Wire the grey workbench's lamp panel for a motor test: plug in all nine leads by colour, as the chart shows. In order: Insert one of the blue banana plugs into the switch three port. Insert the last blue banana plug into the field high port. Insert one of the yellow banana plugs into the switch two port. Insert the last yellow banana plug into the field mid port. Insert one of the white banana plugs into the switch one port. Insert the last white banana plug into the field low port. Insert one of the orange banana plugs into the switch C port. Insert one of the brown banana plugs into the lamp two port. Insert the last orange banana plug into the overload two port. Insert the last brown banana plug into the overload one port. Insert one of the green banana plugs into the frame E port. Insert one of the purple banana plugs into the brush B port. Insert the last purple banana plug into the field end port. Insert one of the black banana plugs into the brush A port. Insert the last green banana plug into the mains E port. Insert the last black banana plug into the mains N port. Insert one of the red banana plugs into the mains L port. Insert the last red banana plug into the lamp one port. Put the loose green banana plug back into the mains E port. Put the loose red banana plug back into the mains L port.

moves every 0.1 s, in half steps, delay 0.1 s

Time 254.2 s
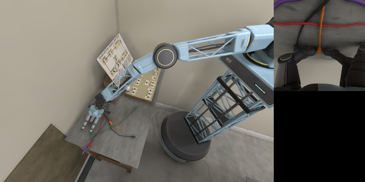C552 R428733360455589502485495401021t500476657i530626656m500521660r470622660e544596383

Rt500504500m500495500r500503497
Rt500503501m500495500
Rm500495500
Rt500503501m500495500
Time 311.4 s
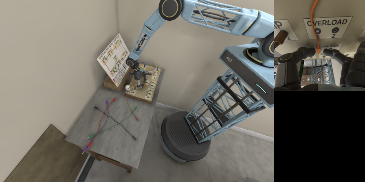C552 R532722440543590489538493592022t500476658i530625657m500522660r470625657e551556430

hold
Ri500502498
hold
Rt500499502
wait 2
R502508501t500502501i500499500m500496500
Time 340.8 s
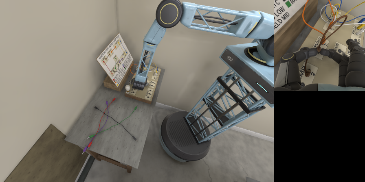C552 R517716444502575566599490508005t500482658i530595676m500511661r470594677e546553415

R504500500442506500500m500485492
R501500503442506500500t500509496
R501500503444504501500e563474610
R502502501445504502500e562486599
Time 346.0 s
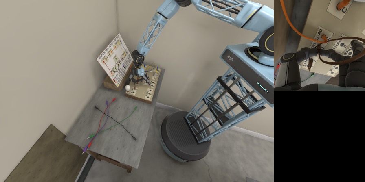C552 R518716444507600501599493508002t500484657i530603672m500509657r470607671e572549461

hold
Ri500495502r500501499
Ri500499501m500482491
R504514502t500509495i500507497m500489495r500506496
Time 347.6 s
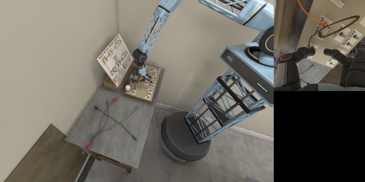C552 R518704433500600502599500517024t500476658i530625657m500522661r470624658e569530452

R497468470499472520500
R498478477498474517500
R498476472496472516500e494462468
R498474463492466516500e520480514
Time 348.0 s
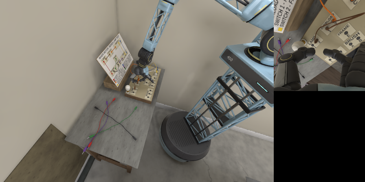C552 R517697427486599500592513536023t500476658i530625657m500522660r470625657e566520443

R498472459488462519500e540494549
R498470456485456517500e536492543
R493468447483450516500
R490468441481446515500e487472464
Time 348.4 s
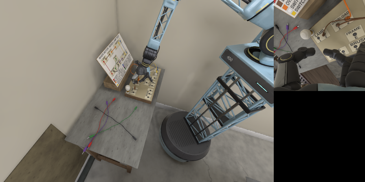C552 R517691418477596486576527559023t500476658i530625657m500522660r470625657e572517449

R492472440481444511500e467472436
R494478441483442507500e457480425
R495484439487442504500e455490421
R498490434488440501500
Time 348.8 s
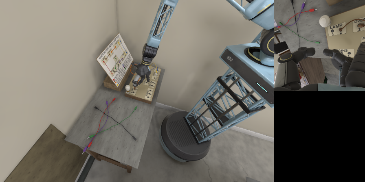C552 R516686405480592466546540580023t500476658i530625657m500522660r470625657e565512436

R502496429490438497500
R505504428497438492500e448514404
R507514432503440490500e447518392
R507524434509440487500e449526389
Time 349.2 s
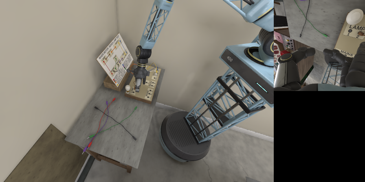C552 R517685391499590457510543590023t500476658i530625657m500522660r470625657e555515417

R504534435514440485500e454538396
R499546444522444484500e457548400
R497554453527446487500e458556396
R492560462532446489500e462562389
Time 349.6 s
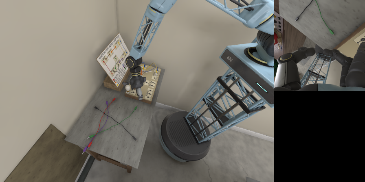C552 R519693379523593472476534591023t500476658i530625657m500522660r470625657e547524396

R490566470536448491500e468568390
R488566478537448494500e475570391
R485566486538448497500e481572392
R483564503538450501500e489568385
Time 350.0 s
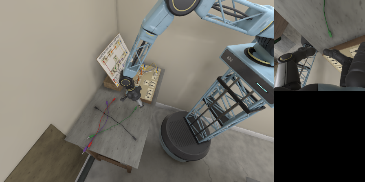C552 R517706375533594504445516582023t500476658i530625657m500522660r470625657e542537376

R483562520535452506500e496564384
R486554531529458508500e502556394
R491546531523466507500
R496534521515478505500
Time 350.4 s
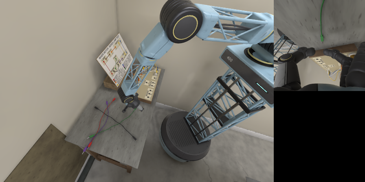C552 R514717380524591534421498562023t500476658i530625657m500522660r470625657e543549356

R498526508507488504500
R500514500
hold
hold
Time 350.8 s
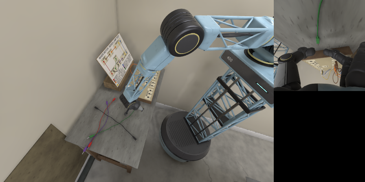C552 R513722381520590540417494555023t500476658i530625657m500522660r470625657e543553352

hold
hold
R502512501500498500500
R502524501500496500500
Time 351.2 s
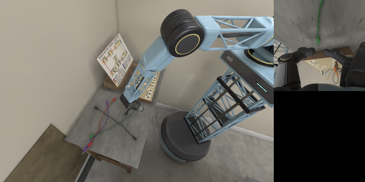C552 R513722381519590540417493555023t500476658i530625657m500522660r470625657e543553351

R504540500500494500500
R503546499499492502500
R504544500
R503534499
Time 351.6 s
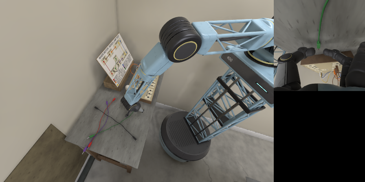C552 R514730381517590541415493551023t500476658i530625657m500522660r470625657e543561350

R500522500500498500500
R498514499
hold
hold
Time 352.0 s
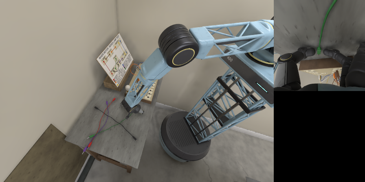C552 R514733381517590541414494550022t500476657i530625657m500522660r470625657e543563350

hold
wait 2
Rt500502501m500496500
R499508502t500503501m500495500
Rm500495500
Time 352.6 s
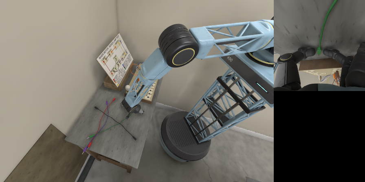C552 R514733381517590540414494550019t500477657i530625656m500519660r470625657e543563350

Rt500503501m500495500
Rt500503501m500495500
Rt500503501m500495500
Rt500503501m500495500
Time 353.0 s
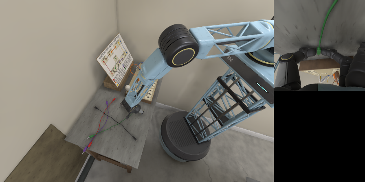C552 R514733381517590540414494551011t500480657i530625656m500514660r470625657e543563350

Rt500503501m500498500
Rt500501500i500498501m500496498r500498502
Rt500504498i500495505m500491494r500494505
Rt500506497i500493506m500487492r500493506
Ri500493506r500493506
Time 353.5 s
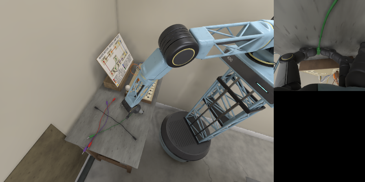C552 R514734381517590540414493551007t500481656i530625657m500511659r470621660e543564350

R502506501t500507498i500493506m500488494r500492506
Ri500493506r500492506
Ri500493506r500492506
Ri500493506r500492505
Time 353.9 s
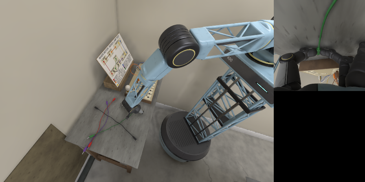C552 R514734381516590541414493551006t500481656i530623658m500511659r470612667e543563349

hold
hold
Ri500492506r500495503
Rr500494503
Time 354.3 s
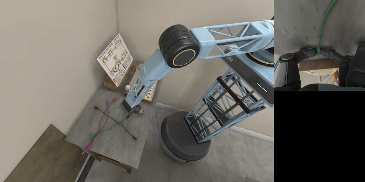C552 R514734381516590541414492550006t500481656i530623659m500511659r470605672e543563349

R502506501
hold
R502502501i500492506r500497501
R502498501r500496501
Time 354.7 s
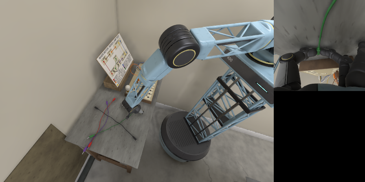C552 R513733381516590541414492551006t500481657i530621660m500511659r470599675e544563349

R502486501
R504470502i500492506r500497501
R502458501i500492506r500499501
R500452500t500505498i500492505m500492496r500499501
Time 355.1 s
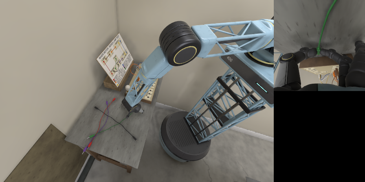C552 R514728381516590541414493550006t500481657i530613666m500511660r470595676e544558349

R500464500t500503499i500492505m500495498e499466511
R500480500i500492505
Ri500492505
Ri500492504
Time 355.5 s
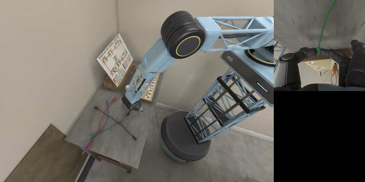C552 R514723381517590541414493550007t500481657i530604672m500511660r470594677e543553350

Ri500492504
hold
hold
R500492500503502499500
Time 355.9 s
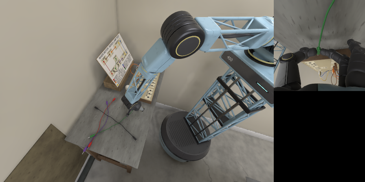C552 R514723381517590541414493551007t500481657i530596676m500511660r470594677e543553350

R501480498506506496500
R502460496511510492500
R503442495517514488500i500499501m500494497
R503422495522518484500t500505498m500493496
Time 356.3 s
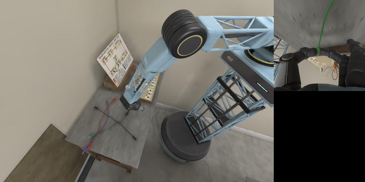C552 R514716381523586546417493556007t500481657i530596676m500511660r470594677e544551348

R504410493525522481500t500505497i500499500m500491495
R504398493523524480500t500506496m500490494
R505396494521526481500t500507496m500489493
R505394494514526485500m500488493e504460511
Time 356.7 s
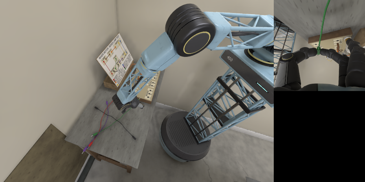C552 R515696380540575553426492567006t500482657i530594676m500511660r470594677e546545344

R505394494507524490500e504442522
R503392495501524498500
R503392495498524504500
R503392495496524504500
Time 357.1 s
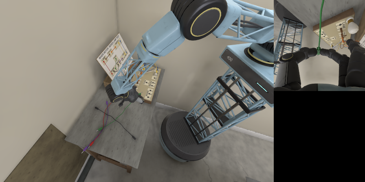C552 R517675378550573547438492578006t500482657i530595676m500511660r470594677e548529349

R503394495495524506500
R502394496493522510500
R502394496494522512500
R505394498492522516500e545394539
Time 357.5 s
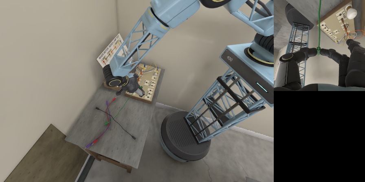C552 R517653377550579536452491587006t500482657i530595676m500511660r470594677e554509354

R509402505489524521500
R515418519488524528500
R521442533490524533500
R528476548489522539500t500506497m500490495
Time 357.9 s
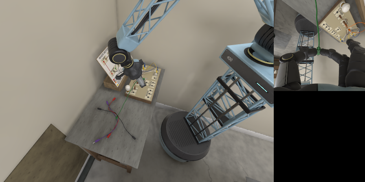C552 R519637380539589522468491594006t500482657i530595676m500511660r470594677e566486363

R531506563490522542500i500499500m500491496
R534534571491522545500m500490495
R531554572494520544500t500507496m500489494
R528566568495518545500i500501500m500488493
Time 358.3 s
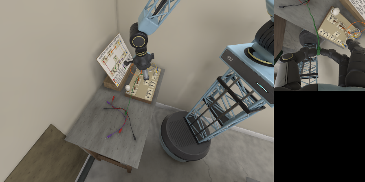C552 R525642393513598511485491598006t500482657i530594676m500511660r470594677e575476374

R523570565498518544500t500509496m500487493
R522568563500516545500
R521566560501516543500
R522566558502516544500
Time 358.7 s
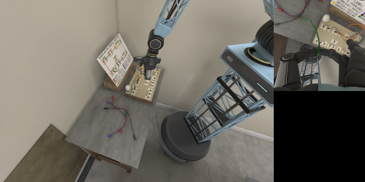C552 R528656406485598509500491600006t500482657i530595676m500511660r470594677e573478387

R522566558503514542500e469554583
R523568556506514541500e461570581
R521568556506512541500e456586583
R522570558507510539500e453604588
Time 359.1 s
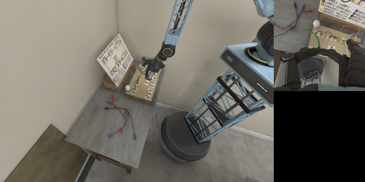C552 R531669418459590514512490599006t500482657i530595676m500511660r470594677e565491403

R520568557505506538500e456614587
R521566556506502537500e462622588
R520562553507500535500
R519560550509498536500
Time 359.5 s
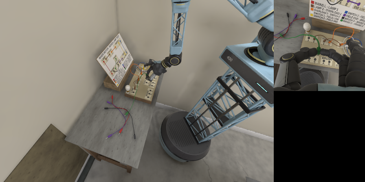C552 R535681429439577518517490598006t500482657i530595676m500511660r470594677e557513420

R518560549509496536500
R517562547507496535500
R518562545507496535500
R518562545508496533500
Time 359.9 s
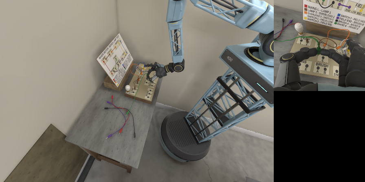C552 R537692439423560520518490598006t500482657i530595676m500511660r470594677e555540435

R518562540507496530500
R514562534506498528500
R512556524504498522500e515608528
R506546514502498514500e510580512
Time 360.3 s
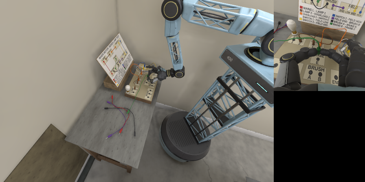C552 R540703447413544520518490598006t500482657i530595676m500511660r470594677e559565445

R502532505t500506497i500499500m500489495
R502522501t500504498i500499501m500493497
Rm500494497
Rt500504498
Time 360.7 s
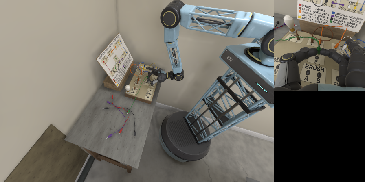C552 R540708448411542520517491598006t500482657i530594677m500512661r470594677e559572445

R498500499
Rm500493497
hold
hold
hold
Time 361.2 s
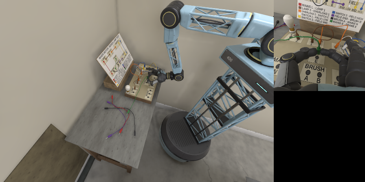C552 R540708448411542520517490598007t500482657i530594677m500512661r470594677e559572445

hold
R503510499
R504518497501500498500
R502522496499500497500
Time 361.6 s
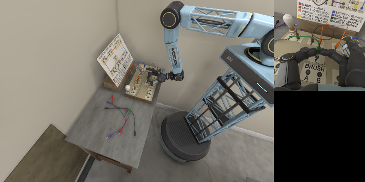C552 R540710447411542520517490598007t500482657i530594677m500512661r470594677e560573445

R498518499
R497518501
R499514502
R500512500
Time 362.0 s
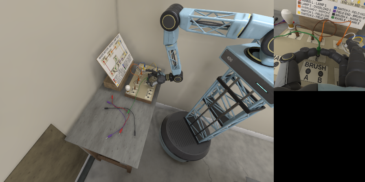C552 R540713447412543520517491598007t500482657i530594677m500512661r470594677e560576445

R500508500
hold
hold
R501500498
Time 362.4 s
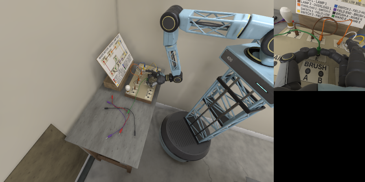C552 R540714448412543520517491598007t500482657i530594677m500512661r470594677e560577445

hold
hold
hold
R500500500496502489500
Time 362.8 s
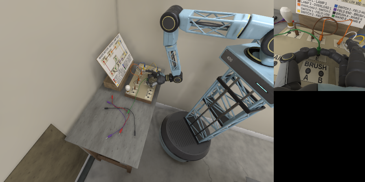C552 R540714447412543520517491598007t500482657i530594677m500512661r470594677e560577445

R500500500494504477500
R499498502492504462500i500501499m500492496
R500500500489504452500t500505497m500491495
R499498502487504446500t500506497m500490494e472380450
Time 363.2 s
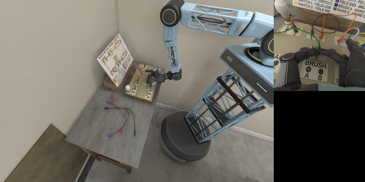C552 R540715448424562519517491598006t500482657i530594676m500511661r470594677e557562441

R502498501487506446500m500489494e470388435
R500498500487506446500t500507496m500487493e475402434
R499498502489504447500t500508496m500487493
R498496504488504449500
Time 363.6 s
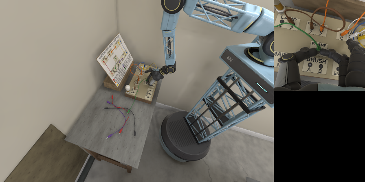C552 R540716448451586515518493598005t500482657i530595676m500510660r470594677e553543431

R501498503488504449500
R501498503489504450500
R501500503489504452500
R500504500489502454500
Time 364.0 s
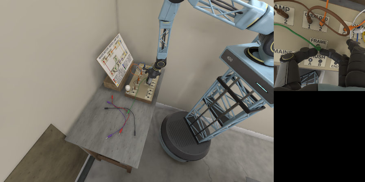C552 R541716448482598510518493598005t500482657i530595676m500510660r470594677e554533429

R499508502491502464500
R499512502495502475500
R502514501
R500512500
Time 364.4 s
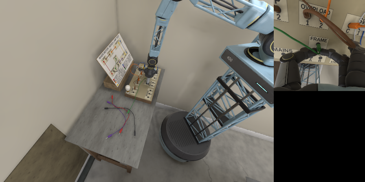C552 R542718448501600507518493598005t500482657i530595676m500510660r470594677e555534431

hold
hold
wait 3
R500502500t500505498m500492496
R500496500t500501499m500498499
